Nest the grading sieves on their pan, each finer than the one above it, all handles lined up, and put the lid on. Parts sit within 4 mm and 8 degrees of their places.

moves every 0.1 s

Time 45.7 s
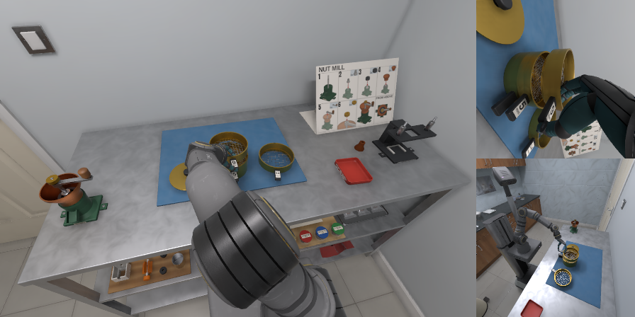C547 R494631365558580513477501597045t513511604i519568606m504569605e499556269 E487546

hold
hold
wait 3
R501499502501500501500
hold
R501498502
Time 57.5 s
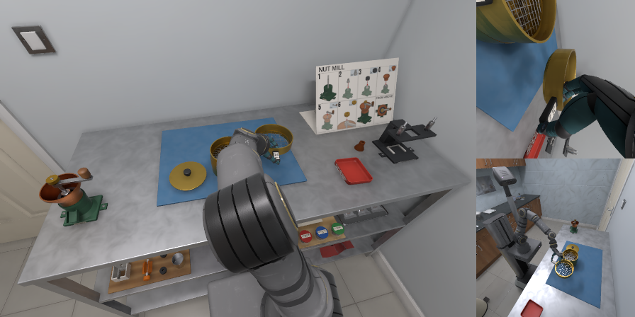C547 R528626371565576500500500600045t512511605i517568605m503569605e501555275 E487546

R452458490500491500500
R443472489500489500500
R438488487501489499500
R438502487501489499500
R443512488501490500500
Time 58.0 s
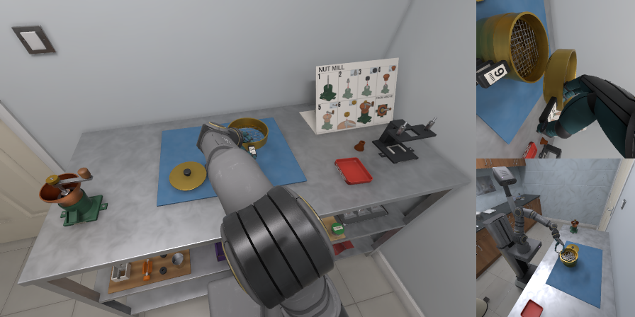C547 R506618366565575509486501599045t513511605i517568605m503569605e507552268 E487546

R453517490500491500500
R465517493500493501500
R478514496
R487510498
R494505500501499500500
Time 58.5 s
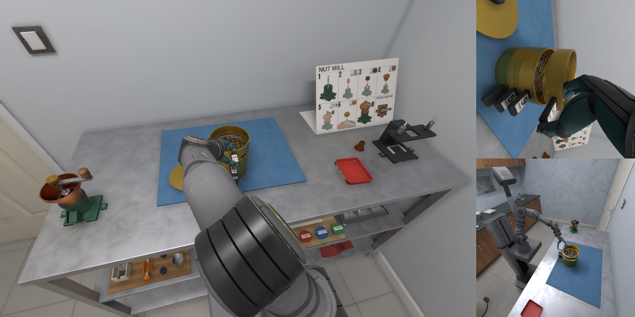C547 R494624364564576513478501598045t512511605i517568605m503569605e501555267 E487546

R498502500
hold
hold
R501499501501500501500
hold
hold
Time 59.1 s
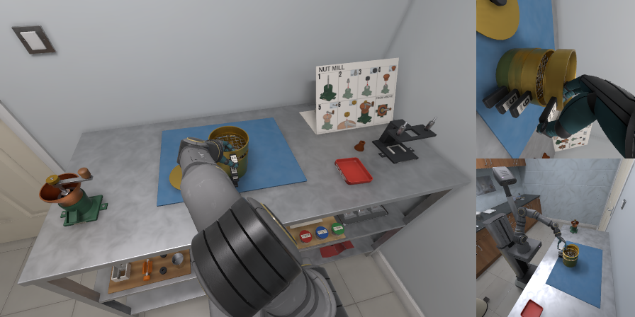C547 R493624364564576514478501598045t512511605i517568605m503569605e500555267 E487546

R501500500500500500500
R501501500499500499500
R501503500
R501503501499500499500
R501504501
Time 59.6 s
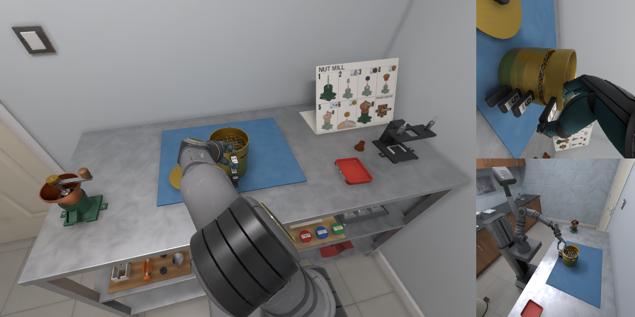C547 R494625364565575513478503598045t512511605i517568605m503569605e499555267 E487546

hold
hold
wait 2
R500501501
R500502501
R499503501
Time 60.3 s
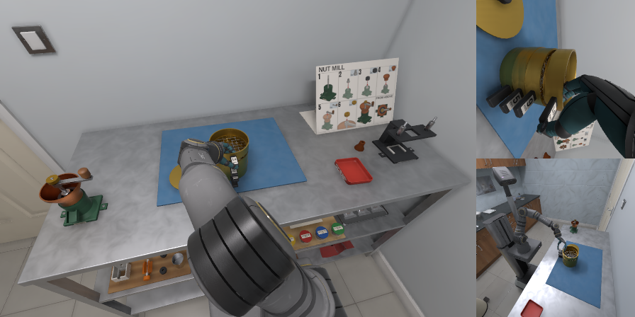C547 R494627364565575512478503598045t512511605i517568605m503569605e498556267 E487546

R500504501
R500505501
R500505501
R500505501502500500500
R500505501t506544482m500483496
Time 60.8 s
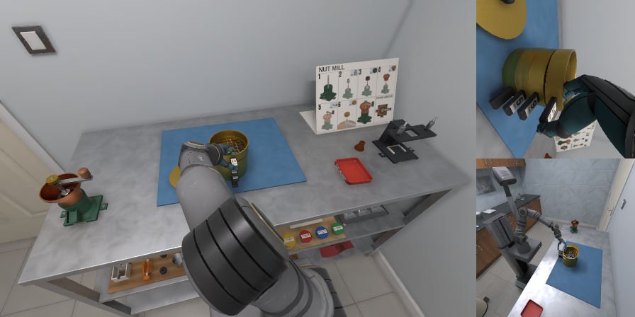C547 R493629364565575513478503598045t513511605i517568605m503569605e497557268 E487546

R501503500
hold
hold
hold
R501500501500500500500t504534490i500478495m500487498
Rt501512498i500492499m500495499
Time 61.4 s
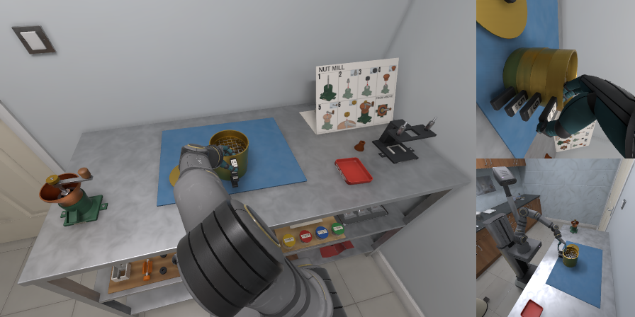C547 R494630364565575513478502598045t513511605i517568605m503569605e496557267 E487546

Rt500499500i500501500m500501500
Rt500499500i500501500
Rt500499500i500502500m500502500
Rt500499500i500502500m500502500
Rt500495499i500505500m500506500
Rt500492499i500507500m500507500
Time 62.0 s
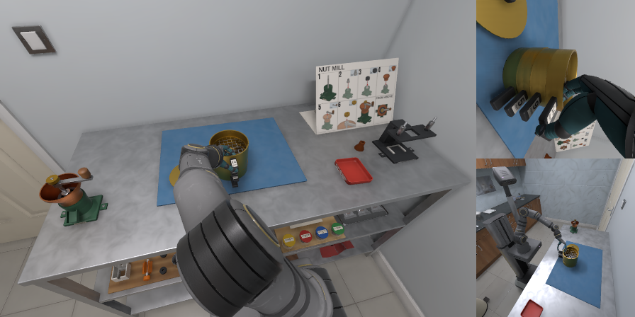C547 R494630364565575514478502598052t513507604i517572605m503573605e496557267 E487546

Rt500495500i500505500m500505500
Rt500499500i500501500m500501500
R500499500t500498501i500501500m500501500
R501493500t500499500m501500500
R500484501500500501500m501500500
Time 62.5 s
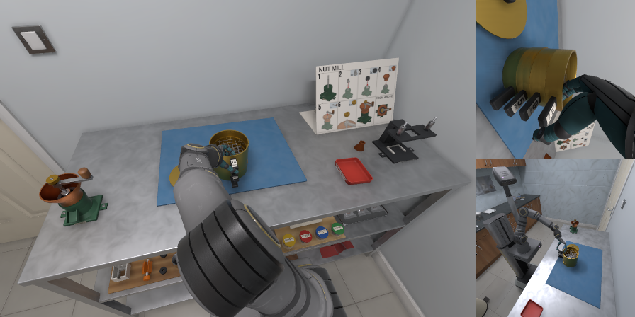C547 R494629364565574513478502598064t513501604i517577605m504578605e496557267 E487546

R498471502499502504500m500499500
R494461503498505507500
R490461504498510512500m499500500
R487467505498513516500t500504500i500498500m500497500
R485476505498515519500t500510500i500492500m500492500
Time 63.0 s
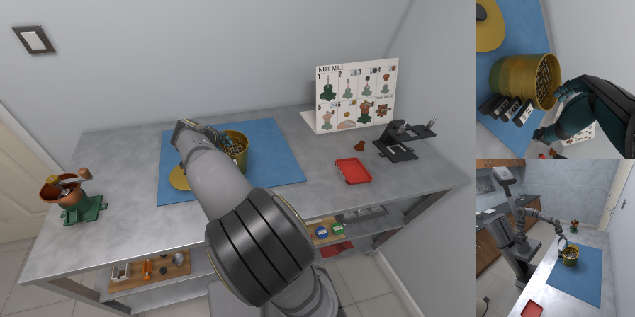C547 R490616365556583506488501599061t513503604i517576605m503576605e503554269 E487546

R483483505498515520500t500508500i500493500m500492500
R483489505499515521500t500512500i500493500m500497500
R483493505500515521500t500501500i500499500m500499500
R483497505501515521500t500503500i500495500m500495500
R483499504502515521500t501514498i500489499m500493499
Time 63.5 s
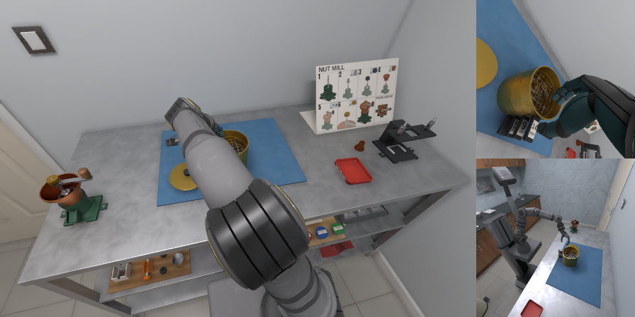C547 R482613366531595496508501600044t513512604i517568605m503568605e503554272 E487546

R484501504503516520500t500501500i500498500m500498500
R484503504504516520500t500506500i500496500m500497500
R484505504505516520500t499494501i500503500m500501500
R484506504505515520500
R483508503506515520500
